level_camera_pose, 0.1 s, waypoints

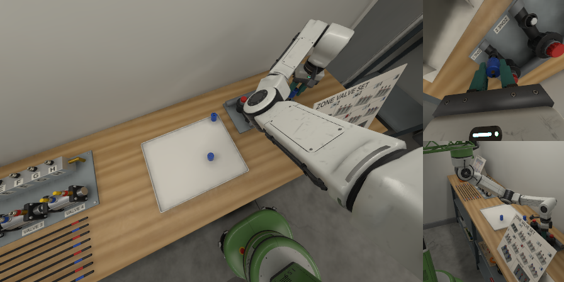R 381 517 455, 0 100 0, -98 0 20, 29. Base. Head -28 68. Camera 630, 0 93 37, 100 0 0
R595629364500600500402500520029 B500500500 E500500

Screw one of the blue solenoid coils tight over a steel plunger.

R595634364500600501402500520000 E500499
